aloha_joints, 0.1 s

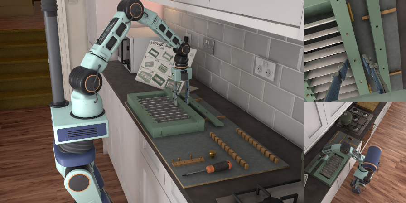R joints -23 36 -7 94 5 48 -75, 544 162 78, 4 0 -100, 100 -1 4, 52. Torso joints 424. Base. Camera -135 -1335 712, 30 88 -36, 95 -32 1
[-0.405, 0.636, -0.126, 1.644, 0.082, 0.830, -1.314, 0.37, 0.424, 0.000, 0.000, 0.000]

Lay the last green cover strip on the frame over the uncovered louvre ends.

[-0.406, 0.631, -0.126, 1.646, 0.081, 0.832, -1.313, 0.38, 0.424, 0.000, 0.000, 0.000]
